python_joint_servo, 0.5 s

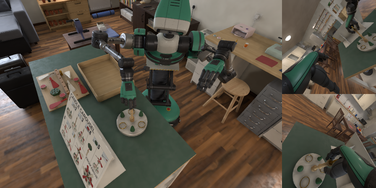R joints 138 55 -112 100 89 -63 34, 604 -216 191, 0 -3 -100, 98 20 -1, 20, tips 15 29 124, 24 64 125, 6 64 125, -10 40 66, -21 39 60. L joints 78 38 -20 114 63 -90 0, 556 148 310, 42 -6 -90, -65 67 -35, 96, tips 15 12 123, 21 -106 124, 4 -106 125, -13 -107 122, -28 -104 102. Torso joints 154. Base. Camera 1109 -155 834, -67 -2 -74, -5 100 2
right.servo_j([2.410, 0.959, -1.956, 1.748, 1.548, -1.092, 0.600])
right.gripper.move(0.020)
right.move_thumb(0.015, 0.029, 0.124)
right.move_index(0.024, 0.064, 0.125)
right.move_middle(0.006, 0.064, 0.125)
right.move_ring(-0.010, 0.040, 0.066)
right.move_little(-0.021, 0.039, 0.060)
left.servo_j([1.359, 0.667, -0.351, 1.998, 1.104, -1.571, 0.009])
left.gripper.move(0.096)
left.move_thumb(0.015, 0.012, 0.123)
left.move_index(0.021, -0.106, 0.124)
left.move_middle(0.004, -0.106, 0.125)
left.move_ring(-0.013, -0.107, 0.122)
left.move_little(-0.028, -0.104, 0.102)
torso.move(0.154)
base.move(0.000, 0.000, 0.000)

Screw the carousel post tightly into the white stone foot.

right.servo_j([2.158, 0.883, -1.714, 1.328, 2.185, -1.269, -0.786])
right.gripper.move(0.021)
right.move_ring(-0.010, 0.040, 0.065)
right.move_little(-0.021, 0.039, 0.059)
left.servo_j([1.360, 0.667, -0.352, 1.997, 1.104, -1.572, 0.008])
